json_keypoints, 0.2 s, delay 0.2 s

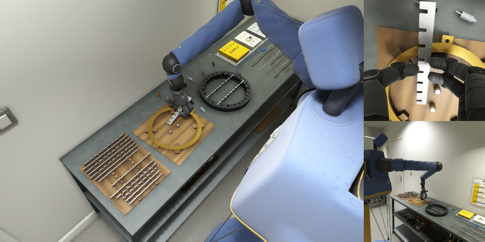R 702 -199 45, 3 -13 -99, -99 -10 -2, 16, tips 0 -21 159, 15 18 160, -15 18 160. Camera 45 555 1233, 40 -47 -79, -76 -65 0
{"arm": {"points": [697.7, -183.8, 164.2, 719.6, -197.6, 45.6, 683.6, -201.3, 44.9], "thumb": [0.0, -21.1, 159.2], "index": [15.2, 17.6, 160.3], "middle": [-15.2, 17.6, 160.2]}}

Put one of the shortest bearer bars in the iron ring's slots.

{"arm": {"points": [696.6, -188.0, 182.8, 710.7, -202.8, 64.0, 689.5, -204.6, 63.6], "thumb": [0.0, -13.7, 155.6], "index": [15.2, 10.5, 157.3], "middle": [-15.2, 11.6, 158.2]}}
